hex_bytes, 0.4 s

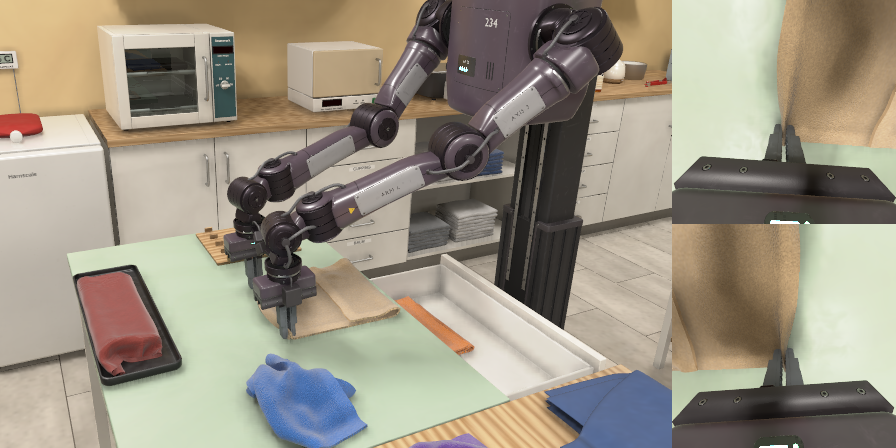R -167 667 1294, 5 100 3, -89 6 -44, 4. L -80 667 1091, 5 100 3, 89 -5 44, 5. Base. Camera 1482, 1 38 93, 100 -2 0

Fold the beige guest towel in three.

8067C47947D47F87FAF5B7FF83179C8177F8801F47800800800
